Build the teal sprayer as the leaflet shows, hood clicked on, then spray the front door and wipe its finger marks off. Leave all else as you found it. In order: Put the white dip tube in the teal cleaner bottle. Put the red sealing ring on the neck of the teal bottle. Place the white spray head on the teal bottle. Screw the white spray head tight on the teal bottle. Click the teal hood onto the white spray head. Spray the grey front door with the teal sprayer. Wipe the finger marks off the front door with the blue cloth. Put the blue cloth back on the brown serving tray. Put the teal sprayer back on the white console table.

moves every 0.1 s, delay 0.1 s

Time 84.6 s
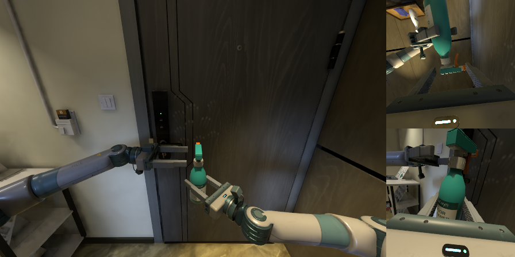C519 R499593365432500573573501568065e629593306 L497565363600501499501500600095e367575308 E500519

R500477505e501459512 L526491501
R500486502e499472508 L526496499
Re499486504 L523499499
L515499498
R500498499
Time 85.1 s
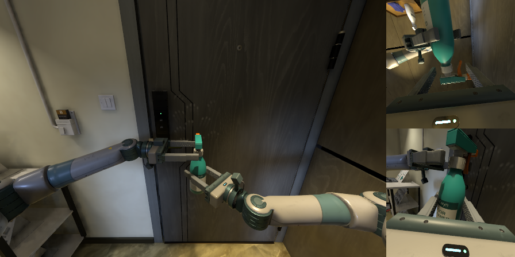C519 R499586367431499573573500569065e630581309 L508562363600500499501500600095e373573314 E500519

hold
hold
L500499499
L500499499500500500460
L501499499500500500460
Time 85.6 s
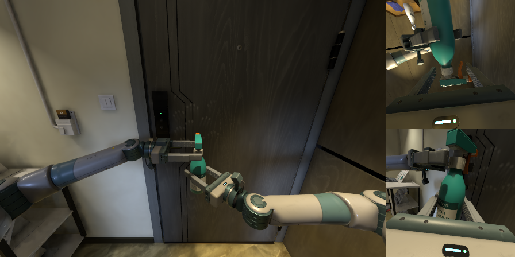C519 R499586367431499573573500569065e630581309 L508562363600500499501500600095e373573314 E500519

L500499499500500500460
L500499498500500500479
hold
hold
L500499499501500500526
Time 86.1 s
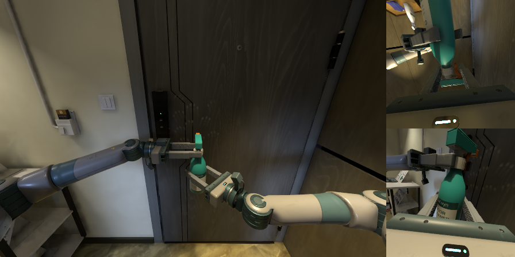C519 R499586367431499573573500569065e630581309 L508562363600500499501501600056e373573314 E500519

hold
hold
hold
hold
hold
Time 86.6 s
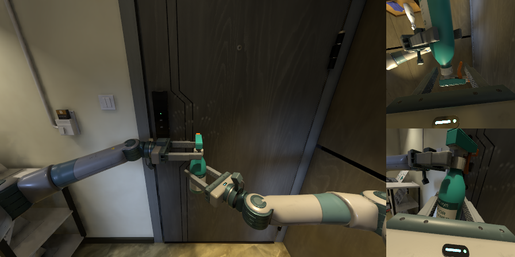C519 R499586367431499573573500569065e630581309 L508562363600500499501500600082e373573314 E500519

L500499499500500500460
L500499499500500500460
L500499499500500500460
hold
R500498498500500500500
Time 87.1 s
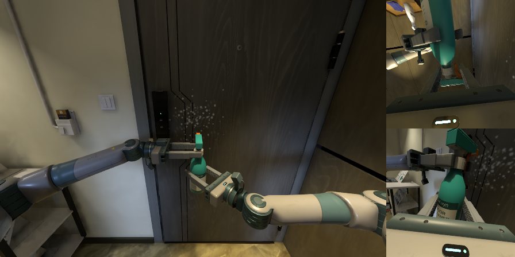C519 R499586367431499573573500569065e630581309 L508562363600500499501500600056e373574314 E500519

hold
hold
L500499499501499500526
hold
hold
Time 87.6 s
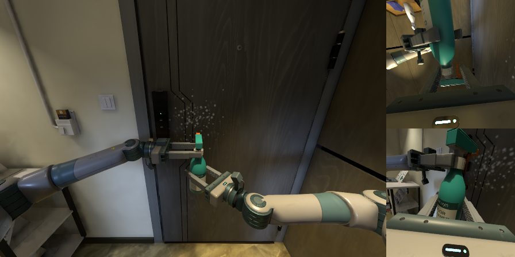C519 R499586367431499573573500569065e630581309 L508562363600500499501500600082e373573314 E500519

hold
hold
hold
L500498499500500500460
L500498499500500500460
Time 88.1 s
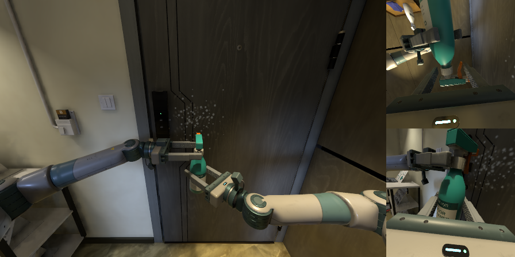C519 R499586367431500573573500569065e630581309 L508562363600500500500500600082e373573314 E500519

L501499499500500500463
hold
R499499497
L500498499
hold
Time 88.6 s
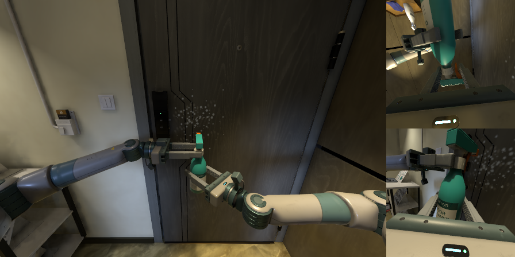C519 R499586367432500573573501568065e630581309 L508562363600501499501501600056e373573314 E500519

hold
L500498500501500499539
hold
hold
R500498499 L501499499500500500500
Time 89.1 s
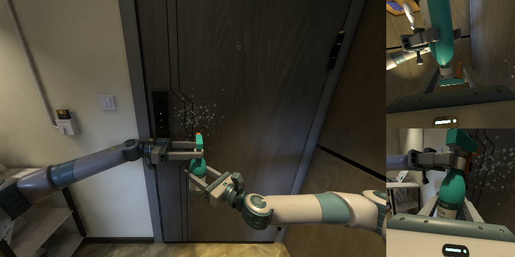C519 R499586367431499573573500569065e630581309 L508562363600500499501500600089e373574314 E500519

hold
L500499498
hold
hold
hold
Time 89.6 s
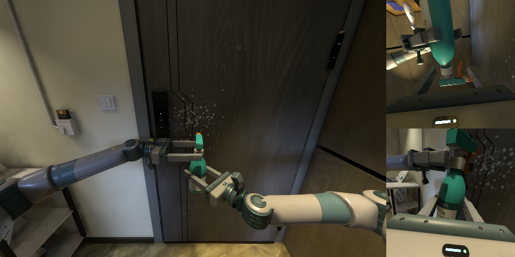C519 R499586367431500573573500569065e630581309 L508562363600500499501500600095e373574314 E500519

L487499499
L472499499
L456500499501501501500
R501499499 L451501498503502502500e477497479
R512500502500502500500 L461506498506506506500e487492489
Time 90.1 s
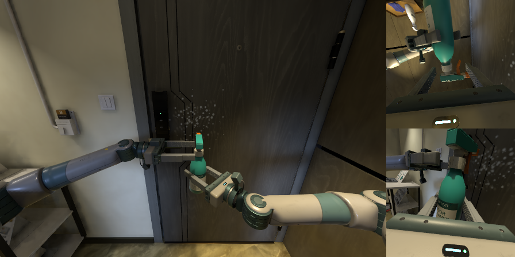C519 R499586367431500573573500569065e630581309 L500562363600500499501500600095e368575310 E500519

R526502505500504500500 L476511497509510510500
R543504509500506500500 L490514498512513512500
R555506511500507500500 L497515498513513513500
R561507511500508500500 L499516497514513514500
R563506510501508500500e535499456 L498515497514513514500
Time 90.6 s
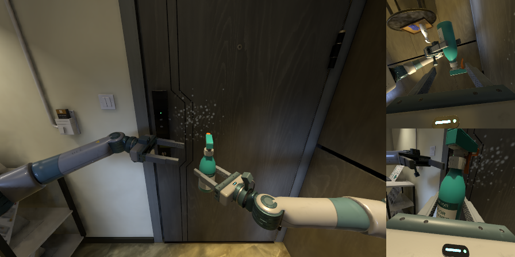C519 R515587370437500578578500563065e641581297 L489567363597517485518485597095e368568310 E500519

R564507506501508500500e533497454 L497515497514514514500
R564507503500509500500 L496516498513514514500
R564508499500509500500 L496517499513513514500
R563507495500509500500 L496516499513513514500
R561507492500509500500 L495516499514513514500
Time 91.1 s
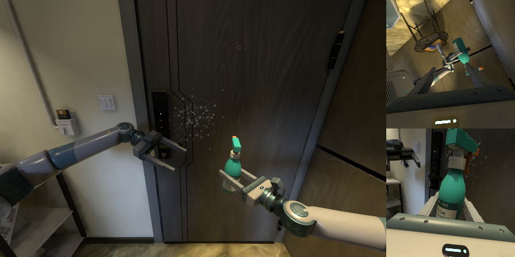C519 R541592373446500584584500554065e653581280 L488575362588539472540473588095e375563316 E500519

R556506491500508500500 L495515499514513514500
R545505493500506500500 L495515500514513514500
R532503495501504500500 L494515501513513514500
R518501497500503500500 L495516501513514514500
L495516502513513513500
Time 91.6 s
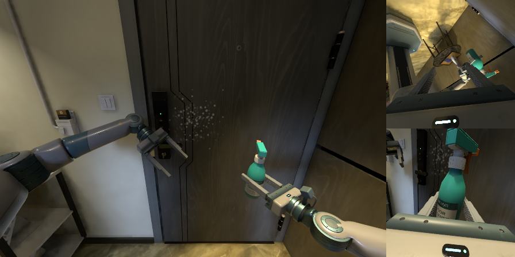C519 R564595370456500590590500544065e661578261 L485582363571562466563467570095e383555322 E500519

L497515501514513513500
L498515501514513513500
L500514501514513514500
L502514502514513514500
L503514503514513514500e525482509
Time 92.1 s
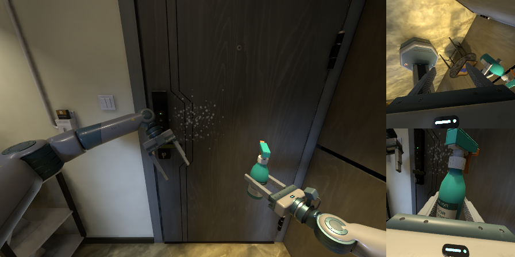C519 R566595370457500590590501543065e662578259 L485590364547583470583470546095e393548327 E500519

L504513503514514514500
L504513503513513514500
L505513503513513513500
L505513503513513513500
L505512504514513513500
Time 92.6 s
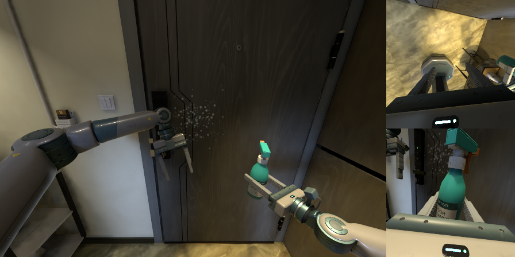C519 R566595370457500590590501543065e661578259 L487596366525595480595480524095e402542329 E500519

L505511504514513513500
L505511503513512512500
L504508503510510510500
L502506502507507507500
L500503501504504504500
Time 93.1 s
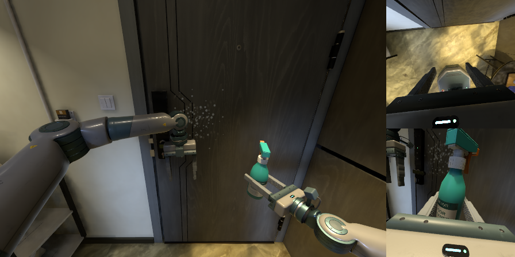C519 R566595370457500590590501543065e661578259 L489601368504600496600497503095e411537331 E500519

hold
L499499499
hold
hold
hold
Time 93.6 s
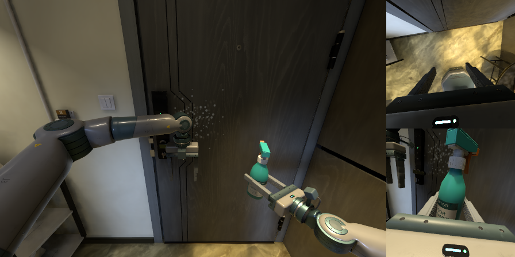C519 R566595370457500590590501543065e661578259 L490602369500600500600500499095e413536331 E500519

hold
L498499499
hold
hold
hold
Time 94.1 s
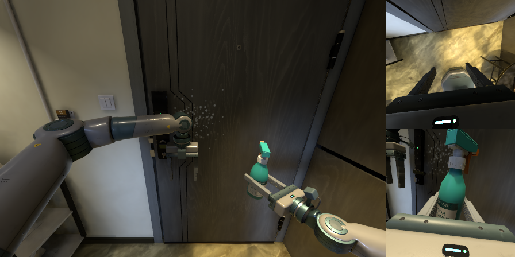C519 R566595370457500590590501543065e661578259 L489602369500600500600500500095e413536331 E500519

E500502
E504519
E510548
E516578
E519593
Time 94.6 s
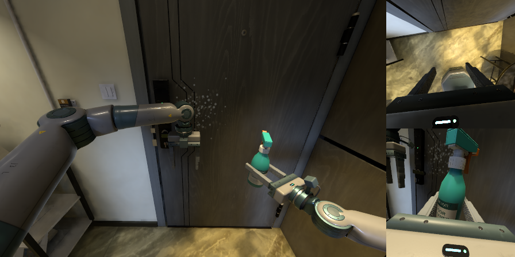C528 R570591368460500592592501540065e662574255 L494599369500600500600500496095e416533335 E502528

E518586
E512558
hold
hold
hold
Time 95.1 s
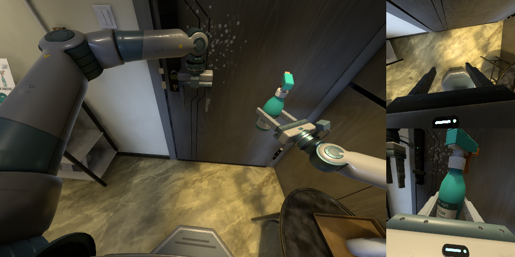C546 R579585366466500594594501534065e664567247 L503592372500600500600500490095e423526342 E506546

hold
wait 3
B500500497
B500500491
B500500483
L499499498 B500500476
